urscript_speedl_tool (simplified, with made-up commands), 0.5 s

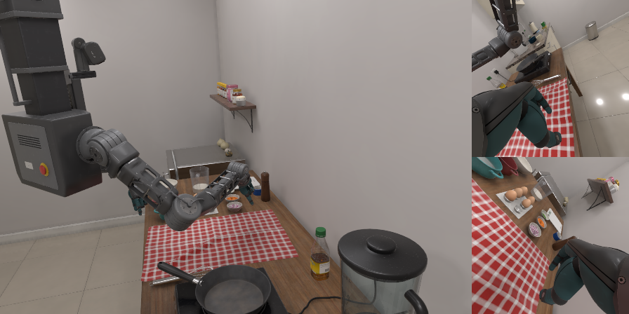R 32 654 1421, 38 92 5, -10 -1 99, 26, tips 15 19 124, 15 75 125, 6 44 74, -10 40 66. L -480 658 1377, 0 100 0, -57 0 82, 26, tips 15 -19 124, 15 -75 126, 6 -44 74, -10 -40 66. Base. Camera 827, -2 30 95, 100 5 0

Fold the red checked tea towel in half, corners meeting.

right: speedl(in_tool([-0.158, -0.013, 0.065, -0.03, -0.19, -0.17]), a=5)
right: rq_move(183)
right: set_thumb([0.002, -0.001, 0.000])
right: set_index([0.000, 0.004, 0.000])
right: set_middle([0.000, 0.000, 0.000])
right: set_ring([0.000, 0.000, 0.000])
left: speedl(in_tool([-0.015, -0.144, -0.014, -0.01, 0.00, 0.63]), a=5)
left: rq_move(184)
left: set_thumb([0.000, 0.002, 0.000])
left: set_index([0.000, 0.000, 0.000])
left: set_middle([0.000, 0.000, 0.000])
left: set_ring([0.000, 0.000, 0.000])
set_base([0.000, 0.000, 0.000])
